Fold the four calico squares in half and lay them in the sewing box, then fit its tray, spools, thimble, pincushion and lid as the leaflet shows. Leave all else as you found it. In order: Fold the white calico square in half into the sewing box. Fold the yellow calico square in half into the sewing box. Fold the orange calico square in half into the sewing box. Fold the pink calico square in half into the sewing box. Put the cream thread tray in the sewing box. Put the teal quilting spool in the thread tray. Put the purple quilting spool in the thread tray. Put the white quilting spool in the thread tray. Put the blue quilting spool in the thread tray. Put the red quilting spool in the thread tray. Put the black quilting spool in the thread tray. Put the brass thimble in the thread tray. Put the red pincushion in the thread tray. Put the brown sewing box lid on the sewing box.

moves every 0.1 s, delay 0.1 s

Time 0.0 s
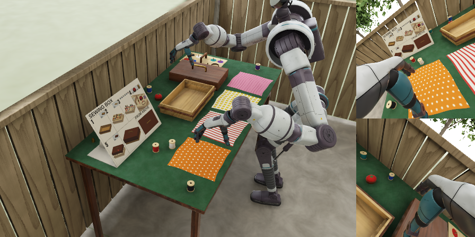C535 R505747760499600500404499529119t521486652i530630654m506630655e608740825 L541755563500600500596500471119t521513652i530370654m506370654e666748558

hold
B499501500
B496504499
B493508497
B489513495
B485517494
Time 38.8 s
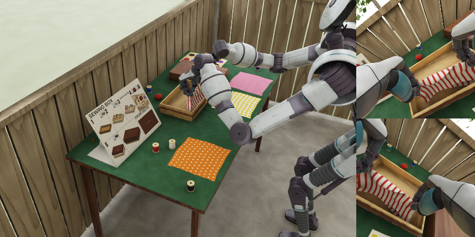C535 R538758713509599495411510545000t526555652i530573653m510562655e660739739 L515754671509599495589490455000t520455652i530445652m510441654e580753574

L500500500500499499500
hold
hold
hold
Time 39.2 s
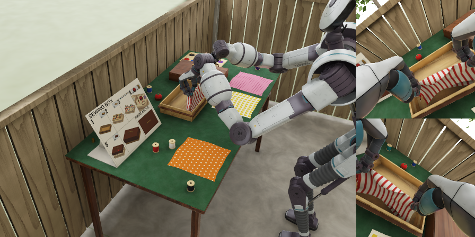C535 R538758713509599495411510545000t526555652i530573653m510562655e660739739 L515754671510599495589489455000t520455652i530446652m510441654e580753574

L500500501
hold
hold
hold
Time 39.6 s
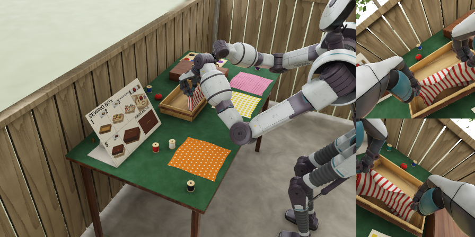C535 R539758713509599495411510545000t526555652i530573653m510562655e660739739 L515754671510599495589489455000t519455652i530446652m510441654e580753574

hold
hold
hold
hold
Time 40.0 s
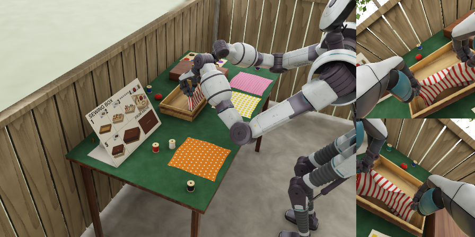C535 R538758713509599495411510545000t526555652i530573653m510562655e660739739 L515754671510599495589489455000t519455652i530446652m510441654e580753574

hold
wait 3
R499501500 L498501501
R497502501 L496503502
R495504503499499498500 L494505503499500499500
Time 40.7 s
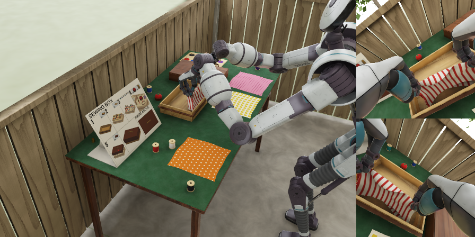C535 R538758713509599495411510545000t526555652i530573653m510562655e660739739 L514754672510599495589489455000t519455652i530446652m510441654e580753574

R493506504 L492507504499500498500
R492507505499500498500 L490509505499500497500
R492508505499500498500 L489511506499500497500
R491508505499500498500 L489512506499500499500
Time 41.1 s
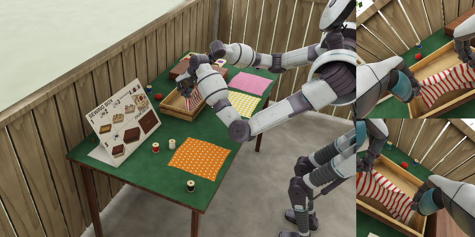C535 R535761715513599494411514544000t526555652i530573653m510562655e658738737 L511757673514599494588485456000t519455652i530446652m510441654e579752577

R491509505499500498500 L489511505499500499500
R491509504499500497500 L489511506499500498500
R492509504498500497500 L489511506499500497500
R492509505498500498500 L491512508498500497500
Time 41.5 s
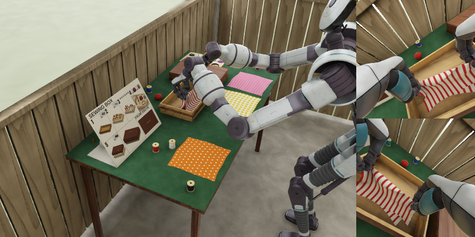C535 R531765716517598492412519544000t526555652i530573653m510562655e654737736 L506763675517598492588481456000t519455652i530446652m510441654e578749580

R493508505499500498500 L489511507498500498500e490488502
R493509504499500497500 L489512506499500498500e487485497
R492510503499500497500 L489512503499500497500e491489500
R492510503499500498500 L490512503499500497500e496493506
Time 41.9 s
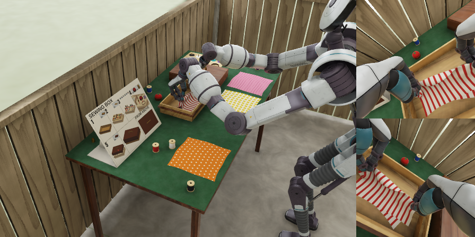C535 R528769718521597490413524543000t526555652i530573653m510562655e651737734 L501768678521597489587476456000t518455652i530446652m511440654e574745582

R494511503499500498500 L493514504499500497500e499496507
R495510504498500498500 L493514504499500498500
R495511504498500497500 L494515503499499498500
R495510503 L495514502499499498500
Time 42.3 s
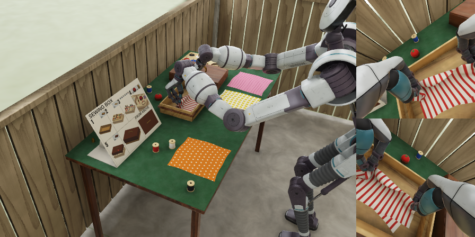C535 R526774720525596487414528543000t526555652i530573653m510562655e647736731 L498774680526596487586471457000t518455652i530446652m511440654e573742586

R496509501500500498500 L496511501
R498506501 L498508501500501499500
R498503501 L499505501
L500501501500500500500
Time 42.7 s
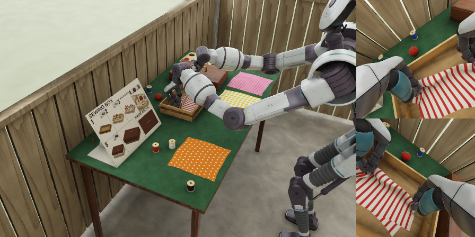C535 R524777720528595487415531543000t526555652i530573653m510562655e645736729 L497778680528595486585469457000t518455652i530446652m511440654e573741588

R500501500499500500500 L500500500
hold
hold
hold
R501496500501500501500e501496504 L501496499
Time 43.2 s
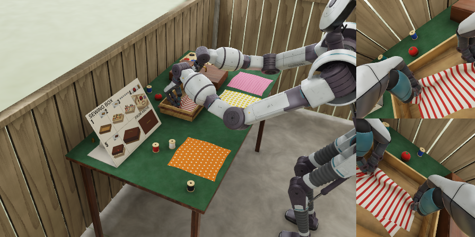C535 R524777720528595486415531542000t526555652i530573653m510562655e645736729 L497778680528595486585469457000t518455652i530446652m511440654e573741588

R501490500 L502491499501500501500
R502483500501500502500 L504483499501500503500
R503480498501500503500 L506479498501500504500
R504475497502500504500 L507475497502500504500
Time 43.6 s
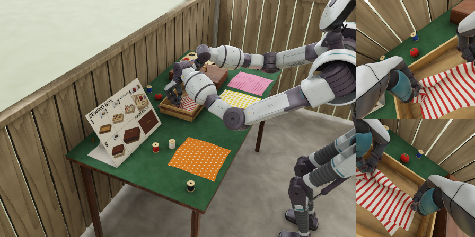C535 R524774720526596487415529543000t526555652i530573653m510562655e645734731 L497775680527595487585470457000t518455652i530446652m511440654e573741587

R506472496502500504500 L509473495502500504500
R508473496502500504500 L510473494502500504500
R509474496502500504500 L512474494502500504500
R509476495502500504500 L512475494502500504500
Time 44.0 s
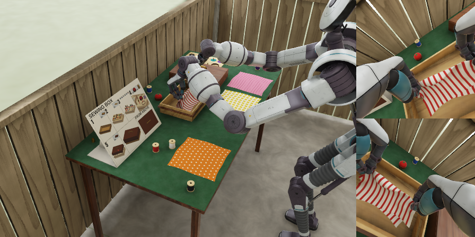C535 R527762719519598491413522544000t526555652i530573653m510562655e648733734 L501763678519598490587479456000t518455652i530446652m511440654e573743582

R510477494502500504500 L513477493502500503500
R512477492502500503500 L514477491502500503500
R514476490501500503500e507496509 L516476490502500503500
R516477488501500503500 L519476487501500503500e499502485
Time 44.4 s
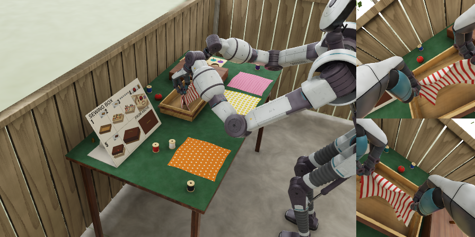C535 R531752717513599494412514545000t526555652i530573653m510562655e652733737 L507753675513599494589486456000t518455652i530446652m511440654e573745577

R518479487502500503500 L520479486501500503500
R519482485502500503500 L521484485501500503500
R519487485501500503500 L520487484501500503500
R518493484501500503500 L519493483501500503500
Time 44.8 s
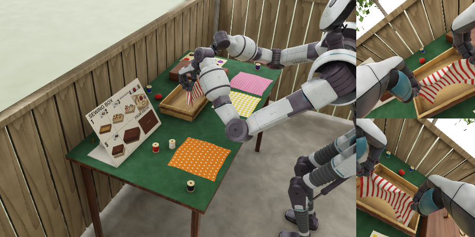C535 R539742711507600497411508545000t526555652i530573653m510562655e656733740 L515744669507600496589492456000t518455652i529446652m511440654e574747570

R517498483 L518498483501500502500
R517500481501500501500 L517500481
R516500480 L517500480500501500500
R516502479501500501500 L517501478500501501500
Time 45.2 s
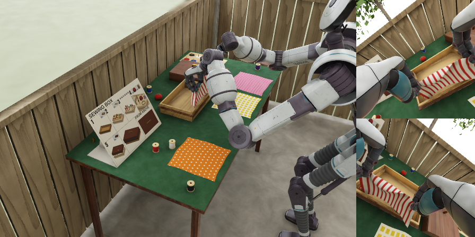C535 R546740704503600498411503545000t526555652i530573653m510562655e660736741 L523742662503600498590496456000t518455652i529446652m511440654e577751562

R516502477 L516502476500500501500
R516503475e501506497 L516503475
R515504474500499501500 L515503475501500500500
R513504476 L514504477501500501500
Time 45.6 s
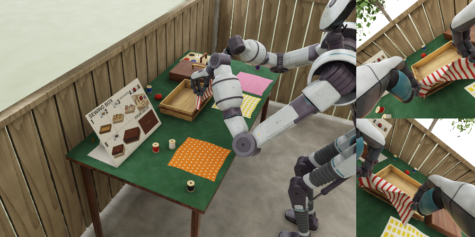C535 R553741694501600499411502546000t526555652i530573653m510562655e662739739 L530742652501600499589498455000t518455652i529446652m511440654e581755552

R511503480501500500500 L511504480e507503477
R508503486501500500500 L507503486
R505503491 L504502491
L502501497
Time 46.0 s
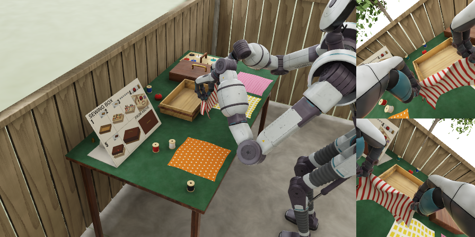C535 R558743685500600500411500545000t526555652i530573653m510562655e662742737 L535744643500600500589500455000t518455652i529446652m511440654e585758543

hold
hold
hold
hold
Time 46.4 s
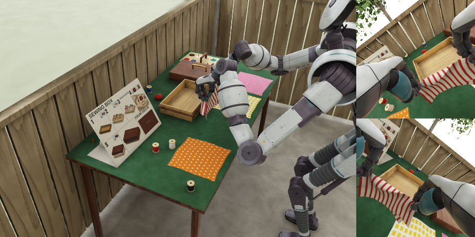C535 R559743684500600500411500545000t526555652i530573653m510562655e662742737 L535744642500600500589500455000t518455652i529446652m511440654e585758542

hold
hold
hold
hold
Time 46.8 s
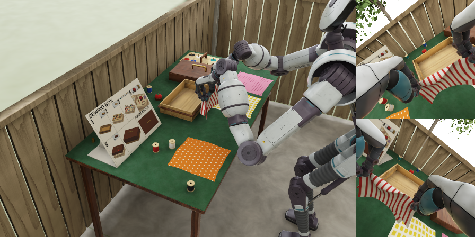C535 R559743684500600500411500545000t526555652i530573653m510562655e662742737 L535744642500600500589500455000t518455652i529446652m511440654e585758542

hold
hold
hold
hold
R501501502 L501502502
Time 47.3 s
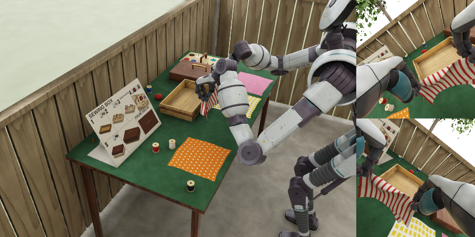C535 R559743684500600500411500545000t526555652i530573653m510562655e662742737 L535744642500600500589500455000t518455652i529446652m511440654e585758542

R502502506 L502503505
R503505511 L503505510
R503507514 L503506514500500501500
R503508516 L503508516
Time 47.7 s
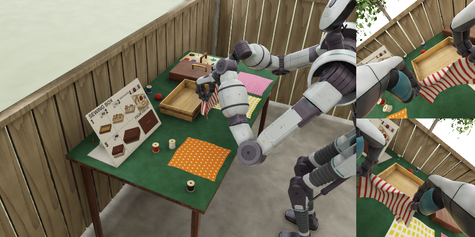C535 R560745688500600500411500545000t526555652i530573653m510562655e664742738 L536746645500600500589500455000t518455652i529446652m511440654e585758544

R503508518 L502509517
R502510517 L501509516
R501511517 L501510516
R500510516e514498508 L500510515
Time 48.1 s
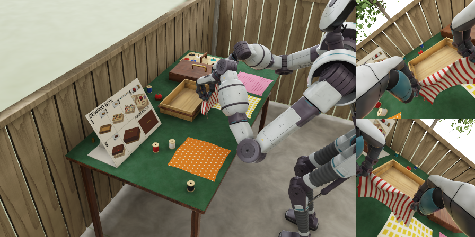C535 R561749695500600500411500545000t526555652i530573653m510562655e670743741 L537749652500600500589500455000t518455652i529446652m511440654e586760549

R500509514 L499510514
R499510513 L499510512
R497511512499500501500 L498511511
R495511511 L494511511
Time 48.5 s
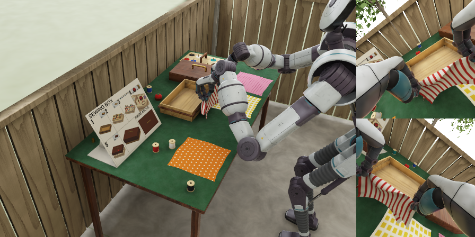C535 R560753701500600500411500545000t526555652i530573653m510562655e675742744 L537754658500600500589500455000t518455652i529446652m511440654e587761553

R493512511 L492512511
R490512511 L490512511
R488512512 L488512511
R487512511 L487512511
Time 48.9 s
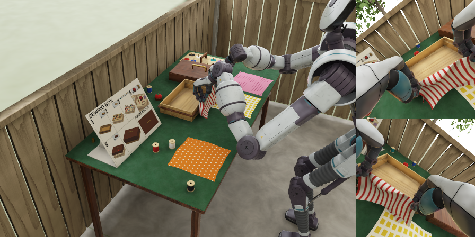C535 R557758706500600499411500545000t526555652i530573653m510562655e677743744 L533759663500600500589500455000t518455652i529446652m511440654e587761556

R486511510 L486511511
R486509509 L486509509
R486507509 L486507509
R485505509 L485505509
